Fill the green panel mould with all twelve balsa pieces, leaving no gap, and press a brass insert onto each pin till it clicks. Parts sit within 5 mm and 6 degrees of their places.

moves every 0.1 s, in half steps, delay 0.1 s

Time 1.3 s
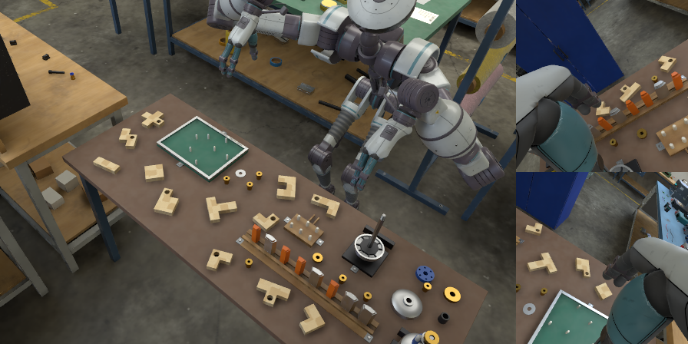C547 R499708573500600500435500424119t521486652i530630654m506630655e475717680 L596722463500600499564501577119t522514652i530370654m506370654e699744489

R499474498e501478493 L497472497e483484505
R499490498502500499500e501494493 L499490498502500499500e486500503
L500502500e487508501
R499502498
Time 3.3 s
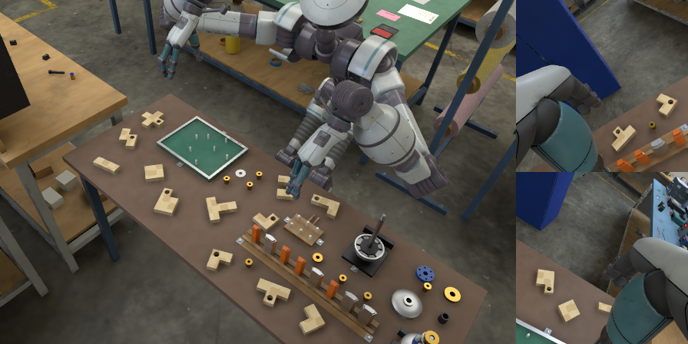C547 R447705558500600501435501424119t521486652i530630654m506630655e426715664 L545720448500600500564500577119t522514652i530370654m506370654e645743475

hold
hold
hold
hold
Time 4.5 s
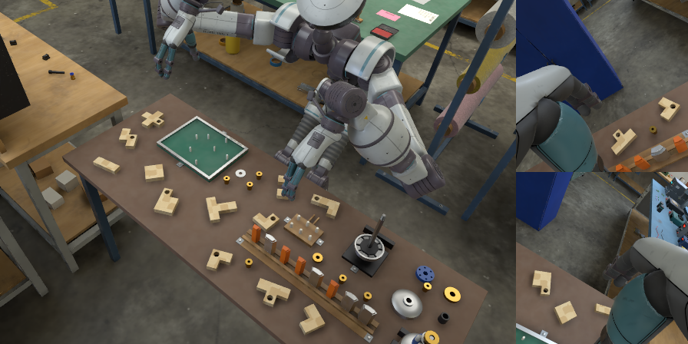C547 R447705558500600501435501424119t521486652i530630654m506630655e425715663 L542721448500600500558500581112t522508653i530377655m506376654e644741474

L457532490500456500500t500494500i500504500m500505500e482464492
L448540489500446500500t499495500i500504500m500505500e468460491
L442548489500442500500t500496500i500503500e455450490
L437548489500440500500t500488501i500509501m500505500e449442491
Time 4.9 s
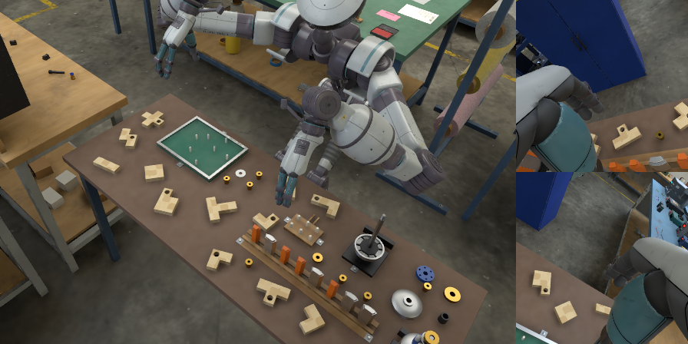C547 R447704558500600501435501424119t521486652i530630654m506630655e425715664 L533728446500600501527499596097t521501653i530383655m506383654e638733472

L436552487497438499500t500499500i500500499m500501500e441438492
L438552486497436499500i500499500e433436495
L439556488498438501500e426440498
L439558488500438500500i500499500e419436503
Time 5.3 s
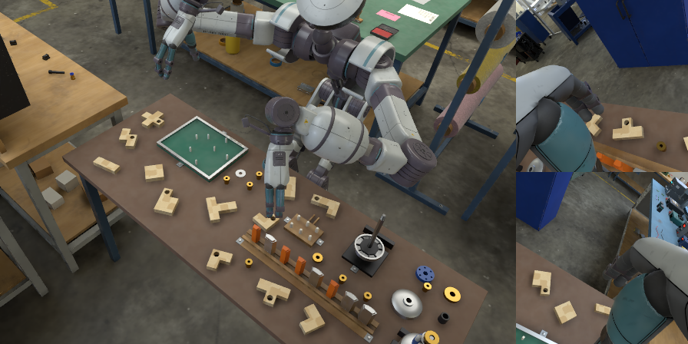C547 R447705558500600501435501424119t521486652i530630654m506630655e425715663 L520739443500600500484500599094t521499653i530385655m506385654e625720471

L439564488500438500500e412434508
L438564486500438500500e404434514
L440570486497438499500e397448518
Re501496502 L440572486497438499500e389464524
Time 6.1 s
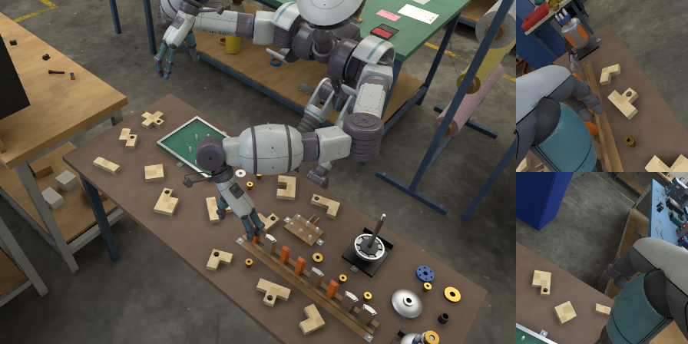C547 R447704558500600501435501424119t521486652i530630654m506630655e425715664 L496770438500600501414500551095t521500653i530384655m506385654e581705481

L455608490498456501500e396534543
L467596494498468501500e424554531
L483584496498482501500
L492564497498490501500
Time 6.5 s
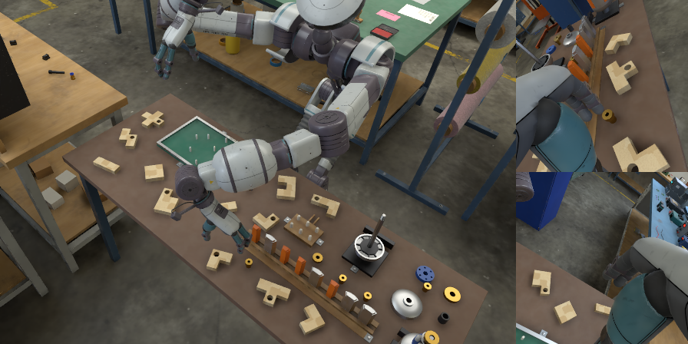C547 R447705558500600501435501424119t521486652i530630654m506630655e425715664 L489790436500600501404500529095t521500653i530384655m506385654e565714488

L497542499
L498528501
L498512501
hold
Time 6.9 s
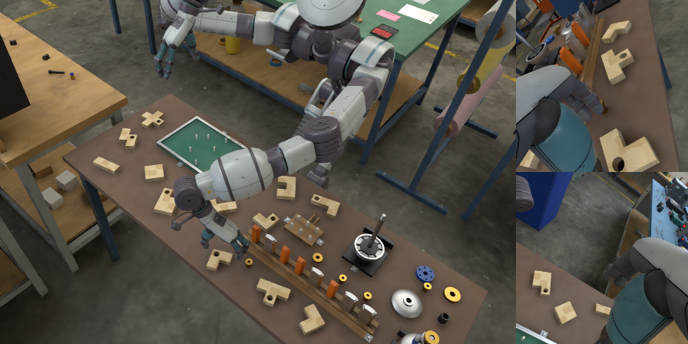C547 R447705558500600501435501424119t521486652i530630654m506630655e425715664 L489797436500600500404500527095t521500653i530384655m506385654e563719489

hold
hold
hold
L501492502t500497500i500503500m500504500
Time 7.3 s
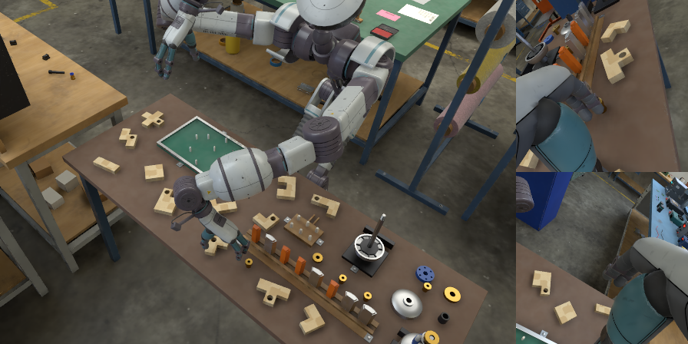C547 R447705558500600501435501424119t521486652i530630654m506630655e425715664 L489797436500600500404500527095t521500653i530384655m506385654e563719489

L500484504t500495500m500502500
L494474518500498500500t501477501i500514501m500508500
L490472532500496500500t500499500i500502500m500502500e497476503
L484482550498494501500t500490500i500507500m500505500e490470506
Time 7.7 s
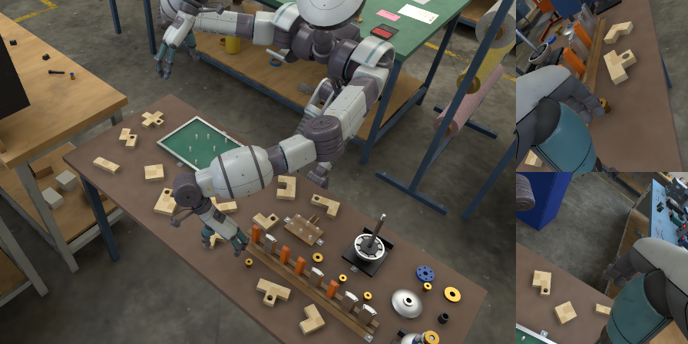C547 R447705558500600501435501424119t521486652i530630654m506630655e425715664 L488793439500600500403500526074t522486654i530394655m506391654e563716489

L482498557497492499500t499509499i500495499m500498500e487474512
L485516552t500507499e487492510
L488526535500496500500
L494526518
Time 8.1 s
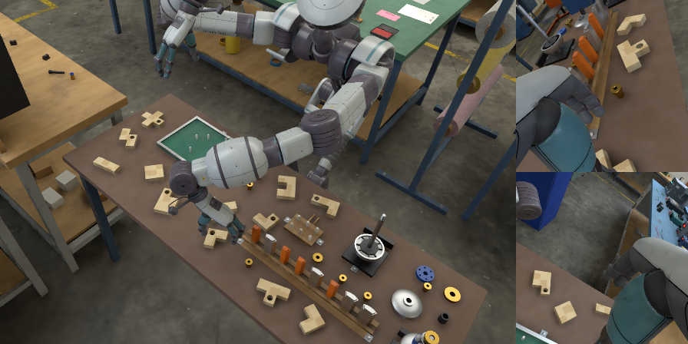C547 R447705558500600501435501424119t521486652i530630654m506630655e425715664 L484794449500600498403500522085t521494653i530389654m506389654e561713490

L498520505t500501500
hold
hold
hold
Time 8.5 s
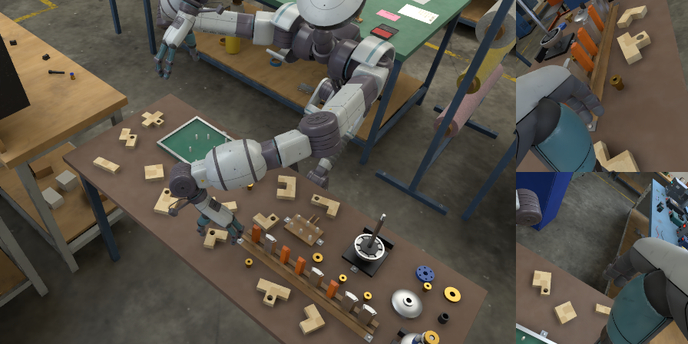C547 R447705558500600501435501424119t521486652i530630654m506630655e425715664 L484797450500600498402500522086t521496653i530389654m506389654e561715490

hold
hold
L501492502
L500482504
L496474517500498500500
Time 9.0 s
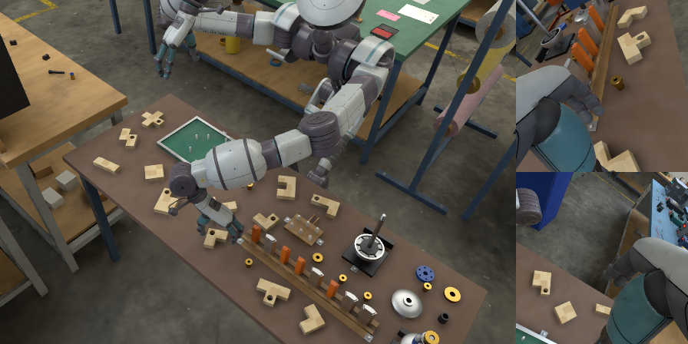C547 R447705558500600501435501424119t521486652i530630654m506630655e425715664 L484795450500600498402500522086t521496653i530389654m506389654e561714490

L494478528502498499500
L492498533502498499500
L493518531502498499500
L495528519
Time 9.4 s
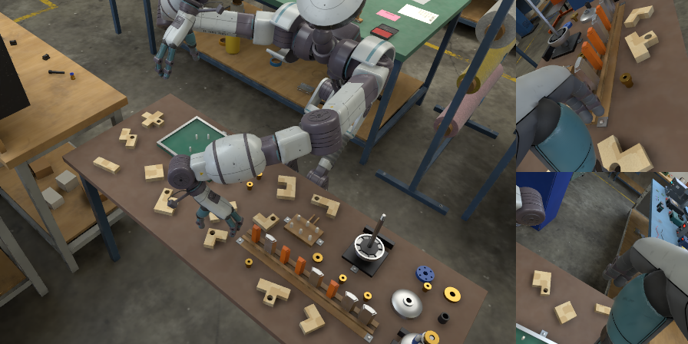C547 R447705558500600501435501424119t521486652i530630654m506630655e425715664 L483794456500600499402500520086t521496653i530389654m506389654e561714490

L497522508
L501512502
L501504502
hold
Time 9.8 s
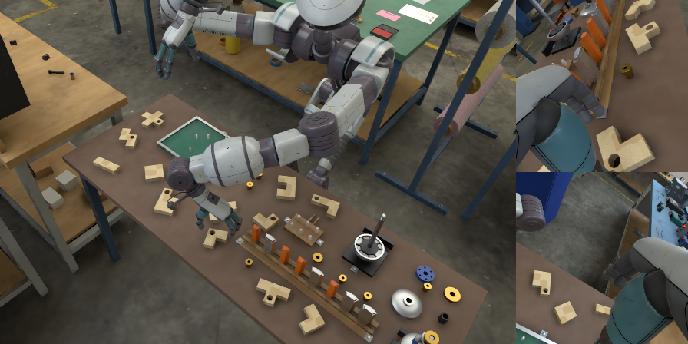C547 R447705558500600501435501424119t521486652i530630654m506630655e425715664 L483797457500600499402500520086t521496653i530389654m506389654e561715490

hold
hold
L500512500t500496500i500505500m500504500e494500502
L500524500t500494500i500506500m500505500
L500532500i500506500m500505500
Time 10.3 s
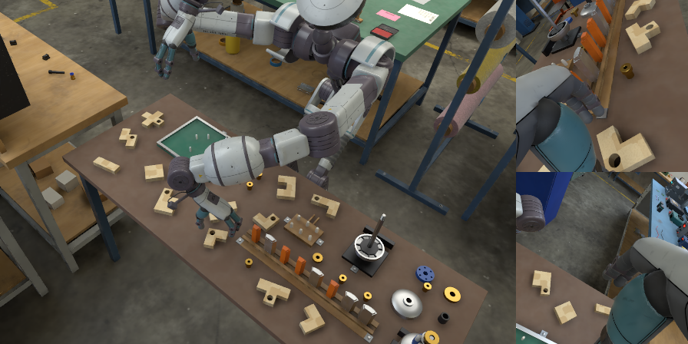C547 R447705558500600501435501424119t521486652i530630654m506630655e425715664 L482799457500600500402500520082t521494653i530392654m506391654e560716491

L500532500t500495500i500506500m500505500
L500526500t500495500i500506500m500505500
L500516500i500505500m500505500
L500508500t500496500i500505500m500505500
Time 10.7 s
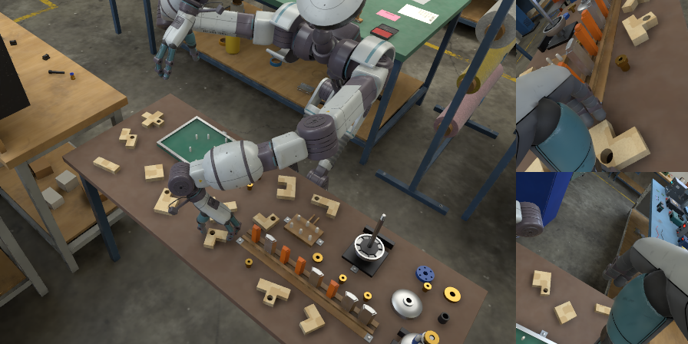C547 R447705558500600501435501424119t521486652i530630654m506630655e425715664 L483804457500600500402500520069t521487653i530399654m506397654e559719491

Lt500501500i500500501m500505500
Lt500499500m499500500
Lt500493500i500503500m500501500
Lt500487499i500508499m500502499
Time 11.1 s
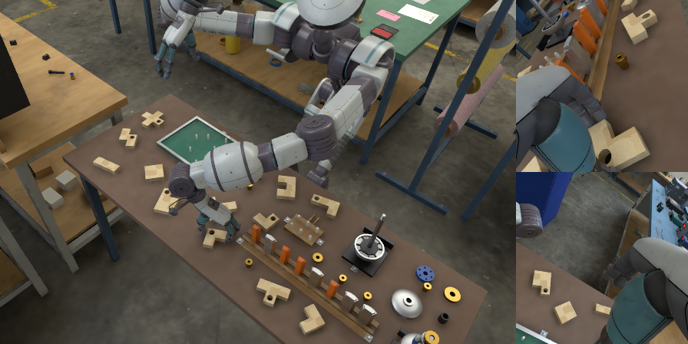C547 R447705558500600501435501424119t521486652i530630654m506630655e425715664 L483805457500600500402500520067t521488653i530400655m506400655e559719491

Lt501485499i500510499m500504499
hold
L500494500t501485499i500511499m500506499
L500484500
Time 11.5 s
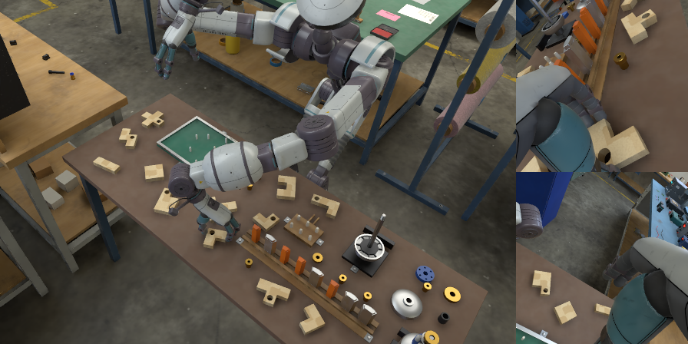C547 R447705558500600501435501424119t521486652i530630654m506630655e425715664 L483805457500600500402500520064t521485653i530401655m506400654e559719491

L500464504500502500500
L500444511500506500500e511462495
L501430530500520500500e521436493
Re500498500 L501430556500536500500e523410497
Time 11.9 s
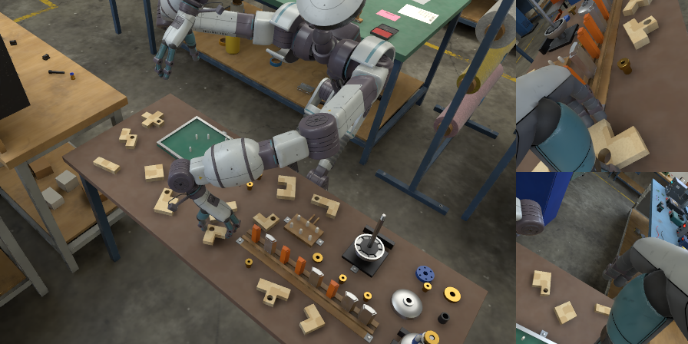C547 R447705558500600501435501424119t521486652i530630654m506630655e425715664 L482797459500600499403500523064t521485653i530401655m506401654e562712490

L502440579502550499500e530408499
L501452592502558499500e526422500
L503466596502562499500e529442497
Re500506496 L503478596502564499500e525454498
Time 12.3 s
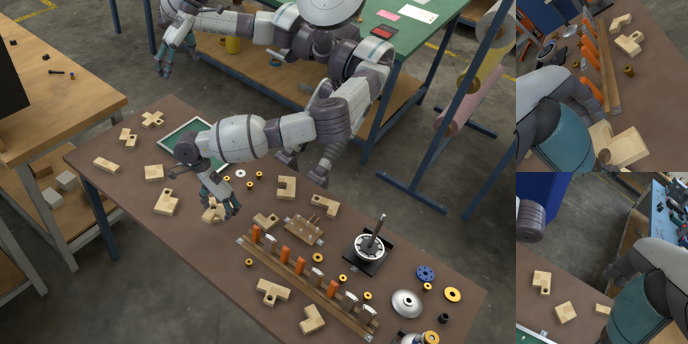C547 R447704558500600501435501424119t521486652i530630654m506630655e425715664 L482786475500600499417500556064t521485653i530402655m506401654e568696490

L501484597502564499500e522460500
L501490597502564499500e516466502
L501490597502562499500e516468502
L501496597502562499500e512472504
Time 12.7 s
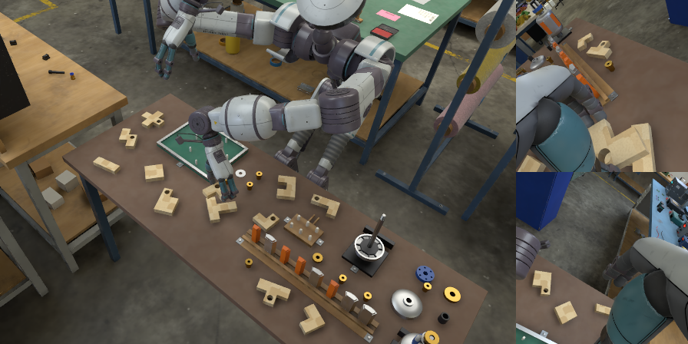C547 R447705558500600501435501424119t521486652i530630654m506630655e425715664 L483783494500600499449501586064t521485653i530402655m506401654e571688490

L501498597502562499500e509474505
L501504597502564499500e511496495
L501506597503564501500
L501512597503562501500
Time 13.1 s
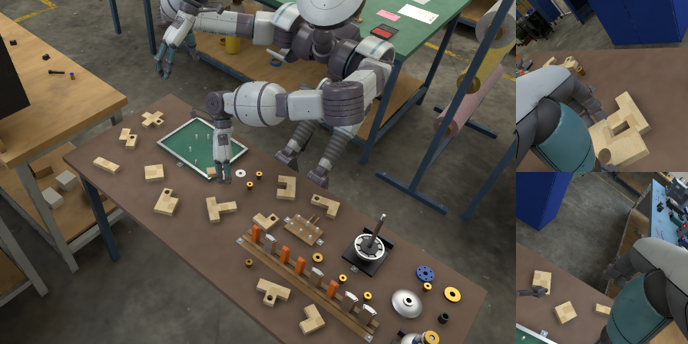C547 R447705558500600501435501424119t521486652i530630654m506630655e425715664 L483782514501600499492501600064t521485653i530402655m506401654e573686490

L501514597503562501500
L501518597503562501500e495498504
L500522591503560501500e493498505
L501526582503554501500
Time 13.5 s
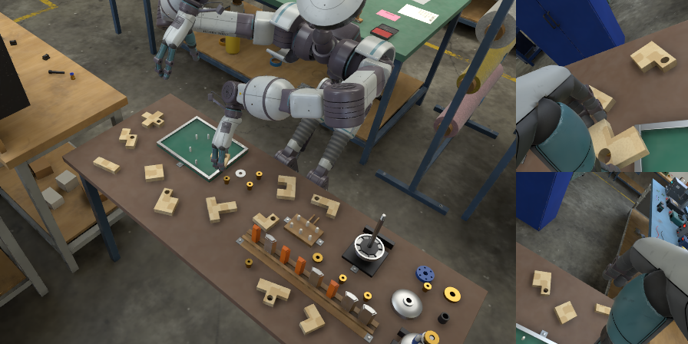C547 R447705558500600501435501424119t521486652i530630654m506630655e425715664 L483786533500600499534501594064t521485653i530402655m506401654e572685491

L500532569502546499500
L501538554502536499500
L500536537503524501500
L499528520503514501500e495516498
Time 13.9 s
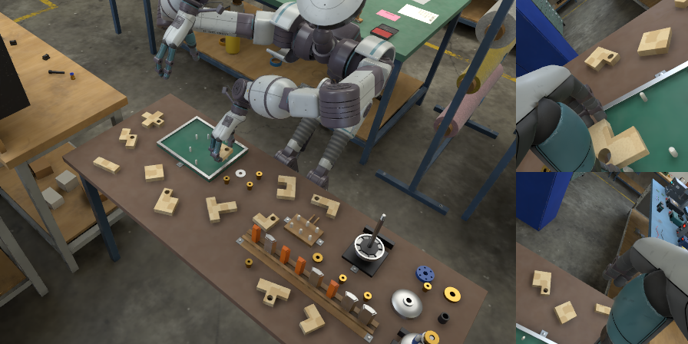C547 R447705558500600501435501424119t521486652i530630654m506630655e425715664 L483792547501600499561500579064t521485653i530402655m506401654e569689491

L499518507e497506499
hold
L500502500
hold
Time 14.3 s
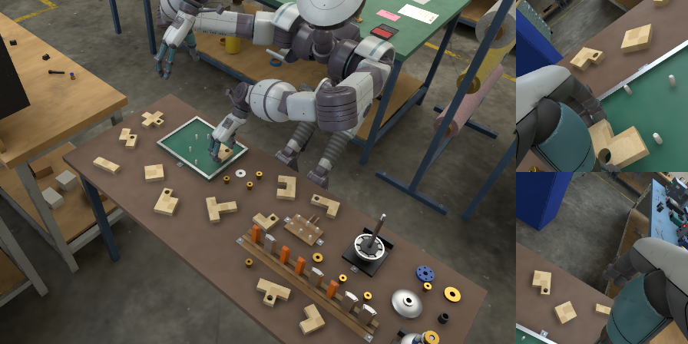C547 R447705558500600501435501424119t521486652i530630654m506630655e425715664 L483795548500600500564500577064t521485653i530402655m506401654e568690491

hold
L499506498501500502500
L499512498502500504500
L499516498
L498514501
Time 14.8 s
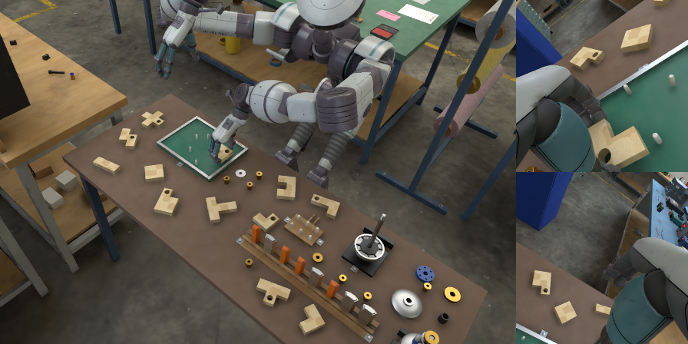C547 R447705558500600501435501424119t521486652i530630654m506630655e425715664 L483797548499600501564500577064t521485653i530402655m506401654e569692490

L498516501
L500518500
L501516497
L503510497
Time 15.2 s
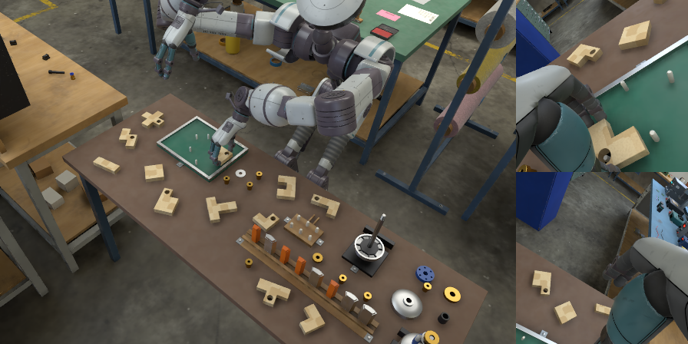C547 R447705558500600501435501424119t521486652i530630654m506630655e425715664 L483800548499600501564500577064t521485653i530402655m506401654e568695490

hold
hold
hold
L500502500t500488499i499507499m501504500
Lt500496500i500502500m500501500
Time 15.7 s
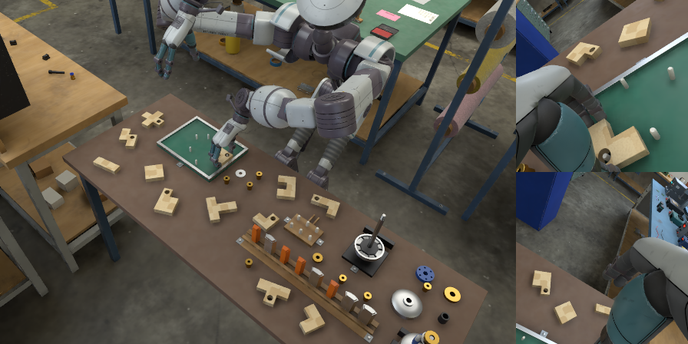C547 R447705558500600501435501424119t521486652i530630654m506630655e425715664 L483801548499600501564500577064t521485653i530401655m506401654e568695490

Lt500501500i500499500m500499500
hold
Lt500501500i500499500m500499500
Lm500499500
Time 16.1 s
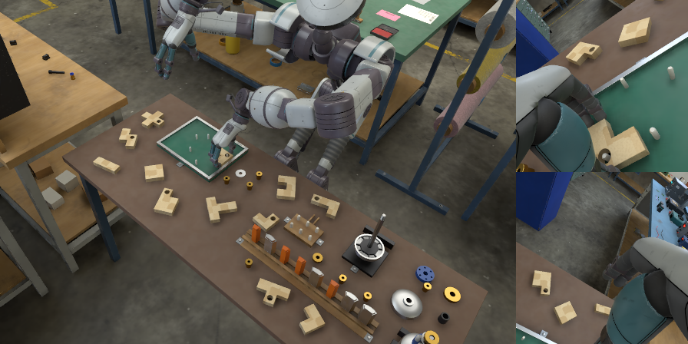C547 R447705558500600501435501424119t521486652i530630654m506630655e425715664 L483801548499600501564500577068t521487653i530400655m506399654e568695490

Lt500503500i500497500m500497500
Lt500506500i500493500m500494500
L500492500t500505500m500494500e500486504
L500484500t500502500
